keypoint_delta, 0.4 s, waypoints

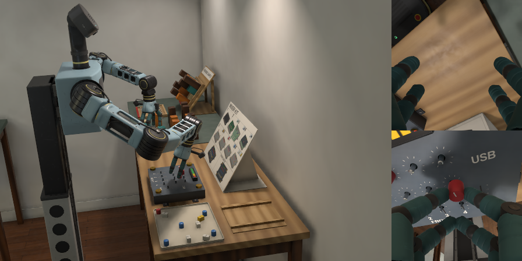R -120 808 1739, -35 94 3, -10 -1 -99, 12, tips 19 -14 131, 19 14 132, -19 5 128, -19 -7 128. L -252 746 2149, 0 100 0, 44 0 90, 80, tips 19 48 131, 19 -48 131, -19 -47 131, -19 47 131. Base. Camera 902, -2 34 94, 100 4 0

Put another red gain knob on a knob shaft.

R513500551506501497504502520t500511496i500482493m500493496r500507497 L500500500498500495502500503t500500500i500500500m500500500r500500500 B500501500
